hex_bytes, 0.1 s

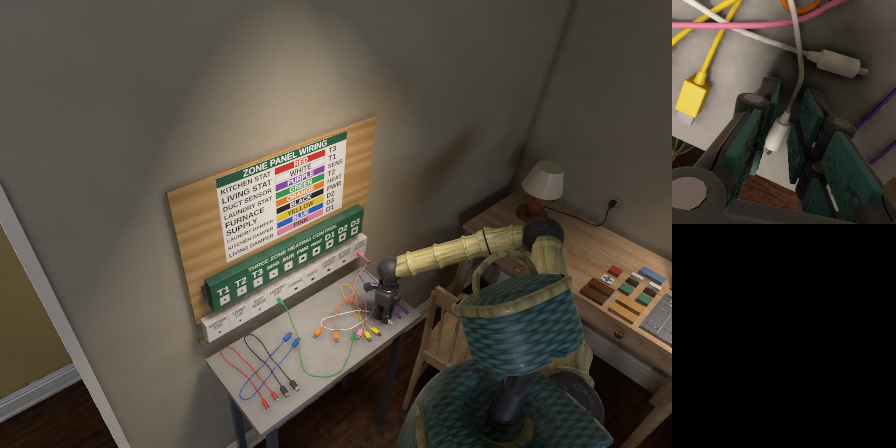R 239 1308 1099, 2 100 -2, 56 0 83, 19. Camera 1332, 3 63 78, 100 -5 0

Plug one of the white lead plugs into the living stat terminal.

800800800800800800D51
